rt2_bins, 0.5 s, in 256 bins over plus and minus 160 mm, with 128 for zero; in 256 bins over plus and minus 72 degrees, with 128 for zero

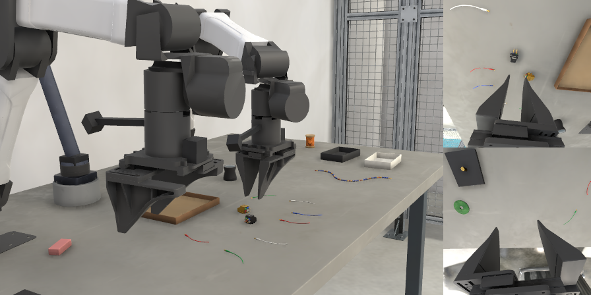R 399 -296 115, -5 0 -100, -5 100 0, 75. L 404 55 52, -1 1 -100, -99 16 2, 28. Camera 811 -825 340, -46 86 -20, 88 47 -2

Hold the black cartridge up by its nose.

0 128 128 128 128 128 128 0 128 113 118 128 128 132 160
